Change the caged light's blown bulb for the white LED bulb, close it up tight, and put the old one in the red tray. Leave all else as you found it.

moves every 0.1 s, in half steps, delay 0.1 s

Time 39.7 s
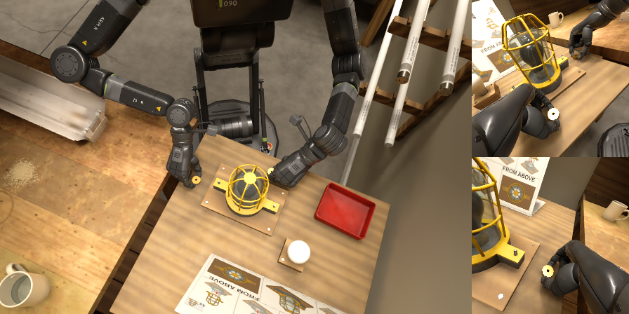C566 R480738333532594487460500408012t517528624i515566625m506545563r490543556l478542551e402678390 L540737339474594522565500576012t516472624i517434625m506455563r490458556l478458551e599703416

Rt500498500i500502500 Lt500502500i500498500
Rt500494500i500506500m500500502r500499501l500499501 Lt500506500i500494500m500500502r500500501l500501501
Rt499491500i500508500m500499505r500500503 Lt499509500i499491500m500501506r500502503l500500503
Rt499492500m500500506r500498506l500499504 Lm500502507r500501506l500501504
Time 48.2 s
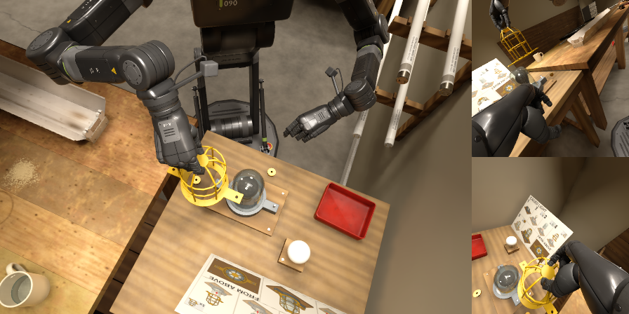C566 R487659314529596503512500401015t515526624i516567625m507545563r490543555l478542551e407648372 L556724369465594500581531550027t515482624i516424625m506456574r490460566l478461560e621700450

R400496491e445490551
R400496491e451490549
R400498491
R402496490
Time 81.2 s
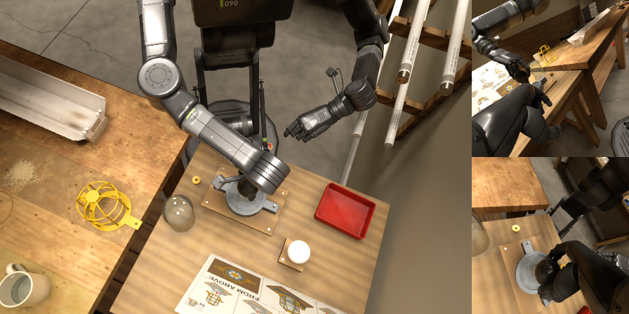C566 R518711319505597475480526595057t515510624i524582625m506582625r490543556l478542551e467652357 L556724369465594500581531550027t515482624i516424625m506456574r490460566l478461560e621700450

Rt500499500r500498506l501498505
Ri500501500m500501500r501496505l500499504
Rr500498505l500499502
R498498501500518500500r500499504l501499504
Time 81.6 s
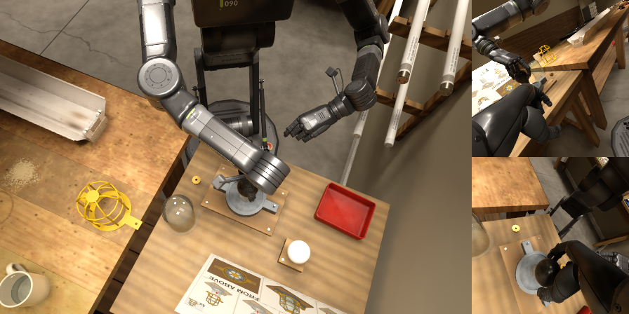C566 R518711319505597475480526595063t515507624i524585625m506585625r490541561l478540555e467652357 L556724369465594499581531550027t515482624i516424625m506456574r490460566l478461560e621700450

R501498502500542500500r500501503l501499504
R501498502500574500500r500500502e476502499
R501498502500598500500r500500501
R500498500498614501500l500500501
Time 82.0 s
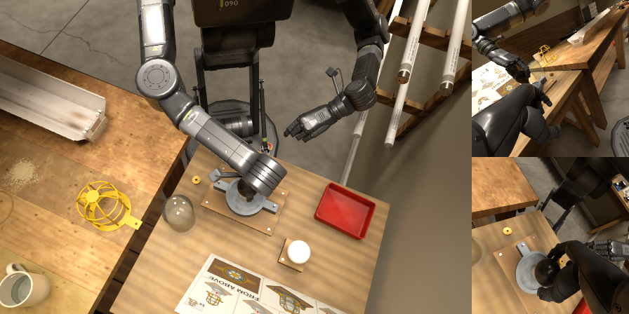C566 R519711319498597474505526597063t515508624i524585625m506585625r490540565l479539559e465653357 L556724369465594500581531550027t515482624i516424625m506456574r490460566l478461560e621700450

R502498499499620498500
R502498499499622498500
R501498497499622498500e432506504
R501498497499622498500
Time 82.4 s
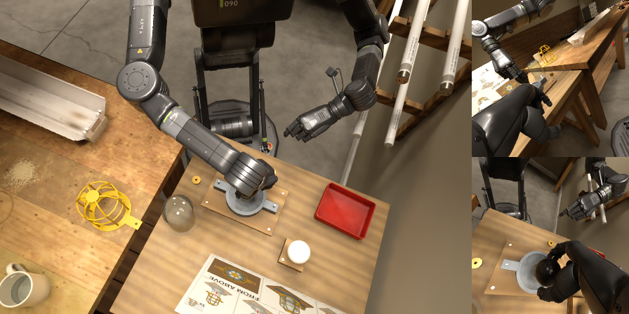C566 R519711319480596483572527564063t515508624i524585625m506586625r490540566l479539559e454655357 L556724369465594499581531550027t515482624i516424625m506456574r490460566l478461560e621700450

R500496496499620498500
R499498498501620497500
R499498498501616497500
R496498498500616500500e473488502
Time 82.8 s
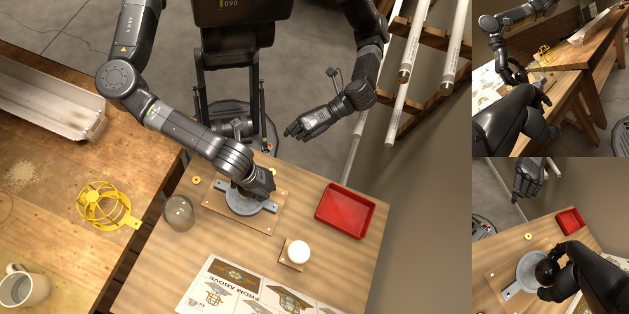C566 R519711318474596502596526492063t515508624i524585625m506586625r490540566l479539560e443655358 L556724369465594499581531550027t515482624i516424625m506456574r490460566l478461560e621700450

R496498498500614500500
R496498498500616500500
R496498500499618498500
R496498500500620500500e523498495
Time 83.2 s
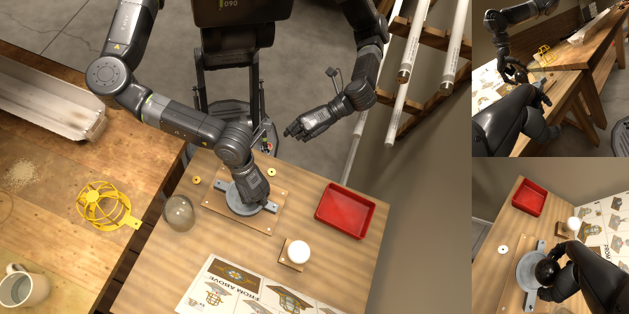C566 R518711318483596520563527427063t515508624i524585625m506586625r490540566l479539560e439654359 L556724369465594500581531550027t515482624i516424625m506456574r490460566l478461560e621700450

R496498500500620500500
R496498500500622500500
R494498501500624500500
R493498504500608500500e549508495
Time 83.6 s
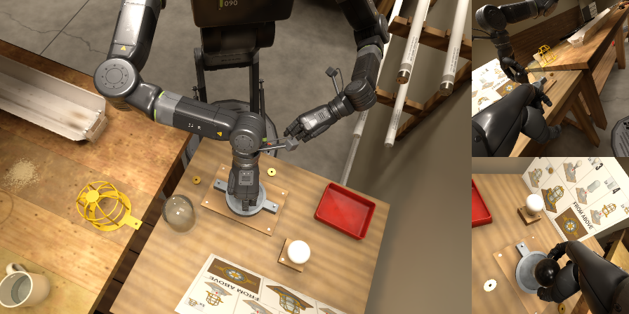C566 R519711318503597526490526404063t515508624i524585625m506586625r490540566l479539560e444655358 L556724369465594500581531550027t515482624i516424625m506456574r490460566l478461560e621700450

R494498506501584502500e543504497
R496498505501554502500e528502499
hold
R498498501500506500500
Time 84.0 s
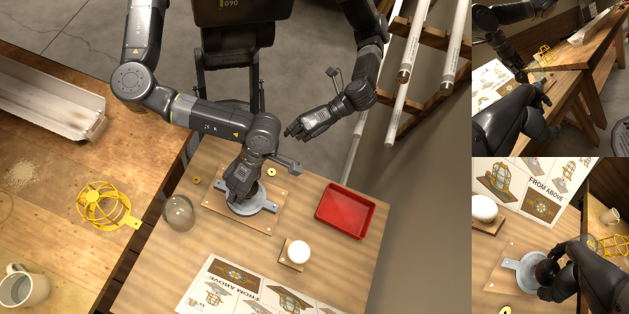C566 R518711318517597520438526426063t515508624i524585625m506586625r490540566l479539560e452656357 L556724369465594499581531550027t515482624i516424625m506456574r490460566l478461560e621700450

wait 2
R497498502500500500500t500503500i500497500m500497500
Rt500505500i500495500m500495500
Rt500505500i500495500m500495500
Rt500505500i500495500m500495500
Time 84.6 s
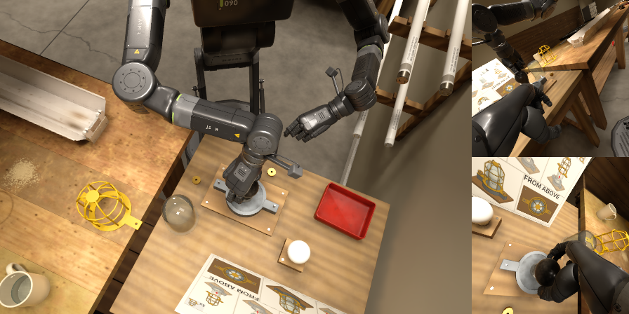C566 R518711318517597519436526428058t515510624i524583625m506583625r490540566l479539560e452656357 L556724369465594500581531550027t515482624i516424625m506456574r490460566l478461560e621699450

Rt500499500i500499500m500495500
Rt500504500i500498500m500498500
Rt501512499i499495500m500496499r500501498l500501498
R499498503t501519498i499492499m500493498r500500497l501500497
R499498503500496500500r500500497l501501497
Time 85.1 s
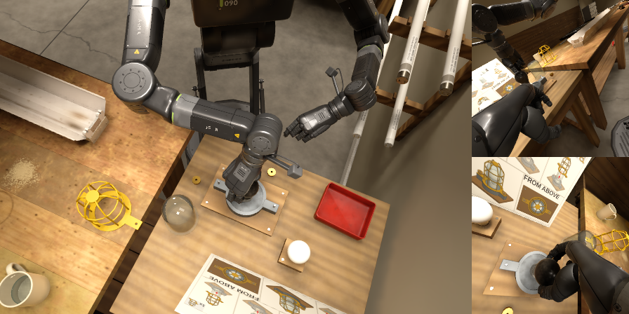C566 R518711318517597519436526428053t515512624i524580626m506580625r490541565l478539558e452656357 L556724369465594500581531550027t515482624i516424625m506456574r490460566l478461560e621699450

R498498501500480500500t501519498i499490499m500491498r500500497l501501498
R500498500500458500500r500500497l501500498
R500498500500432500500r500500497l500500498
R502498499499412498500r500500497l500500498
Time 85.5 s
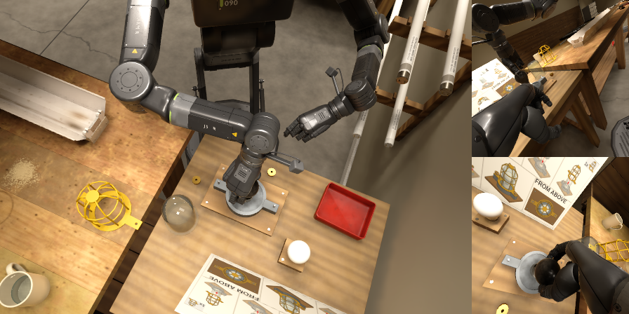C566 R518711318513597522450526417052t515513625i524580625m506580625r490540561l479540555e451656357 L556724369465594500581531550027t515482624i516424625m506456574r490460566l478461560e621699450

R503498501499402498500e454484502
R503498501500400500500r500501497l500501498
R502498503500400500500
R502498503500398500500
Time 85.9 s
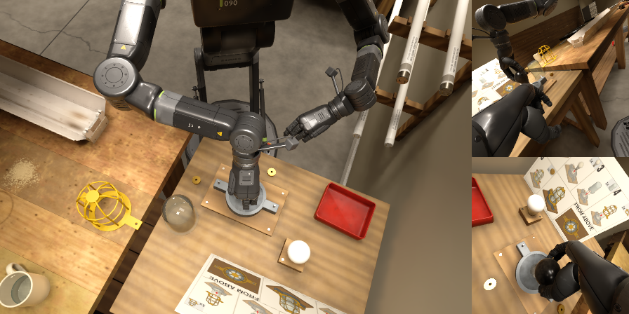C566 R519711318497596526511526404052t515513625i524580625m506579625r490541558l479541553e443654358 L556724369465594500581531550027t515482624i516424625m506456574r490460566l478461560e621700450

R502498503499400498500r499501499l500501499
R500498504499400498500
R501498506500398500500
R501498506500400500500t501518497r500502499
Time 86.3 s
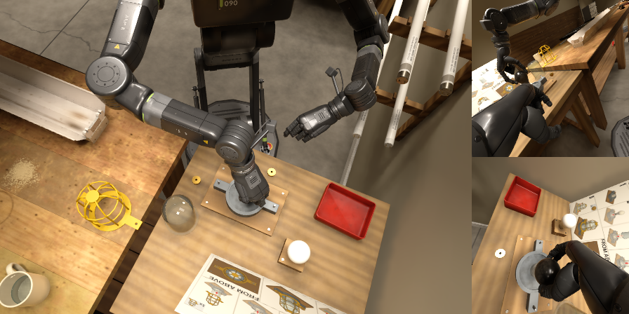C566 R519711318482597519569526432052t515513625i524580626m506580625r490542557l478542551e439654359 L556724369465594499581531550027t515482624i516424625m506456574r490460566l478461560e621700450

R500498507500400500500e517502497
R500498507499400498500
R497498507500398500500
R497498507500398500500
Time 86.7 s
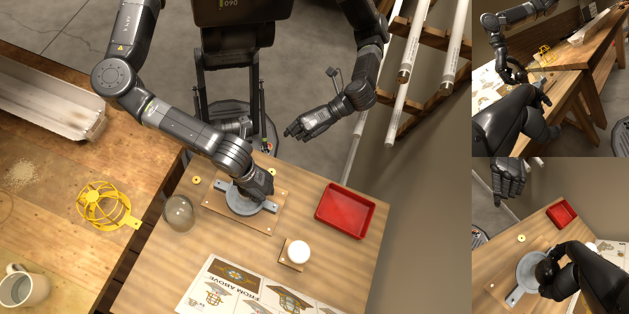C566 R519711319474597503596526490052t515513624i524580626m506580625r490543556l478542551e442655358 L556724369465594499581531550027t515482624i516424625m506456574r490460566l478461560e621699450

R497498507500398500500
R497498507500398500500e551494494
R494498506500398500500
R494498506500398500500
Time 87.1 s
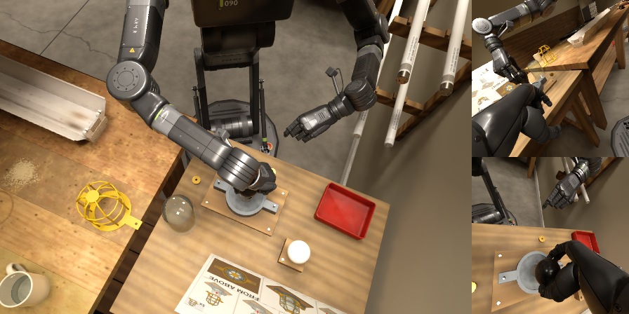C566 R519710319478597486581526553052t515513624i524580626m506579625r490543556l478542551e450655357 L556725369465594500581531550027t515482624i516424625m506456574r490460566l478461560e621699450

R493498504500398500500
R493498504500398500500
R492498503500400500500e548484501
R494498501500404500500e542484502
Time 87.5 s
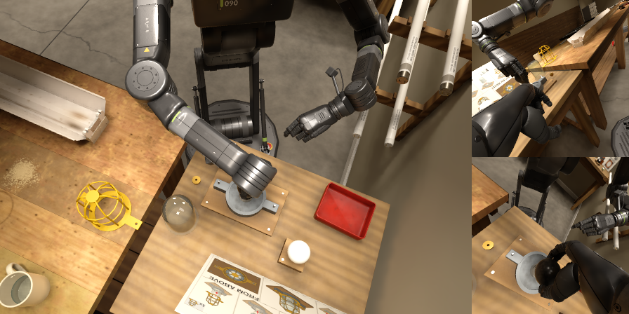C566 R519710319492597476529526592052t514513624i524580626m506579625r490543556l478542551e460654357 L556724369465594500581531550027t515482624i516424625m506456574r490460566l478461560e621700450

R494498501500420500500
R496498500500442500500
R497498502500468500500
hold
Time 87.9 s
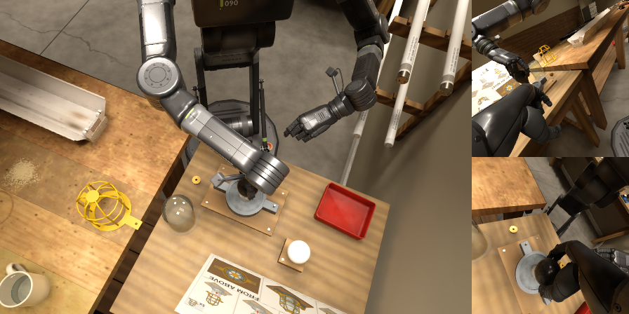C566 R519710319505597475482526595052t515513624i524580626m506579625r490543556l478542551e467651357 L556724369465594500581531550027t515482624i516424625m506456574r490460566l478461560e621700450

hold
Rt502518498i499491499
Rt501509499i500496499m500496499
Rt500499500i500501500m500501500
hold
Rt500499500i500502500m500502500
Rt500498500i500502500m500502500
Rt500497500i500503500m500503500
Rt500497500i500504500m500504500r500500503l500500502
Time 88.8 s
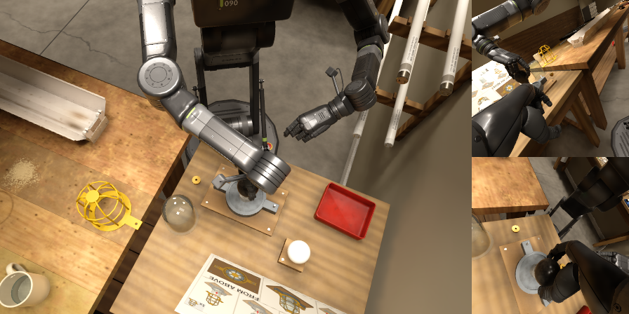C566 R519710319505597475480526595058t515509624i524583625m506582625r490543556l478542551e467651357 L556724369465594500581531550027t515482624i516424625m506456574r490460566l478461560e621700450

Rr500498506l501498505
Rr500496505l500499503
Rr500498505l501498505
R498498501500514500500t500501500r500501503
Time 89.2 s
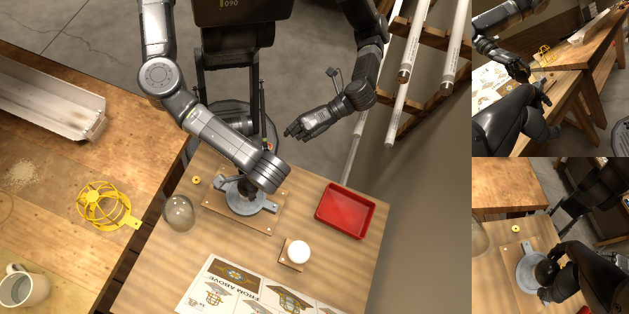C566 R519710319505597475480526595064t515507624i524586625m506585625r490540562l478540555e467651357 L556724369465594500581531550027t515482624i516424625m506456574r490460566l478461560e621700450

R498498501500536500500r500501503
R500498500499566498500r500500502l500500502e477504498
R501498502497594499500
R502496499500614500500r500499501
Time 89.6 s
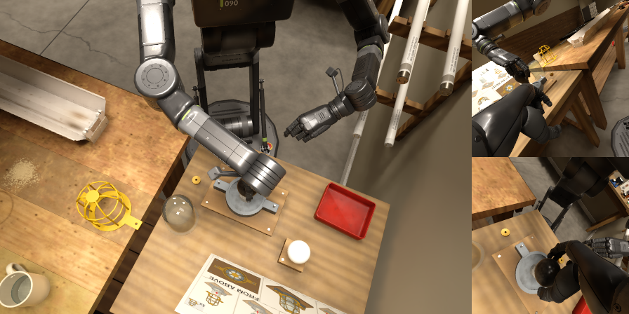C566 R519710319497597474510526596063t515508624i524586625m506585625r490541565l479539559e465652357 L556724369465594500581531550027t515482624i516424625m506456574r490460566l478461560e621700450

R502498499500620500500e442512501
R502498499499620498500
R500498500499620498500
R499496498499620498500
